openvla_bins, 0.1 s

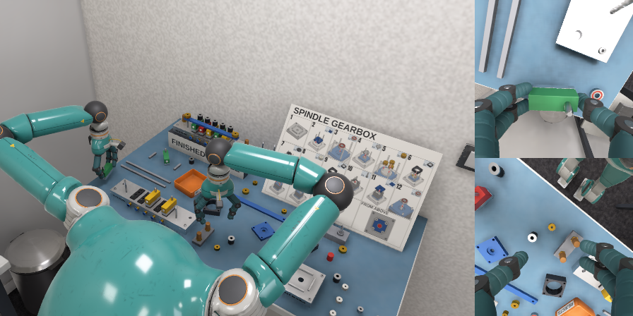R -60 168 1203, -6 78 62, -99 4 -15, 64, tips 0 -41 145, 12 40 147, -12 40 146. L -461 38 1457, -6 78 62, -23 59 -77, 51, tips 0 34 145, 12 -34 146, -12 -34 146. Base. Camera 1014, 7 -78 -62

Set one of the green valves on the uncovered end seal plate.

128 128 128 128 128 128 130 128 128 128 128 128 128 128 128 128 132 122 119 130 111 115 73 128 128 128 128 128 128 128 128 128 128 128 128
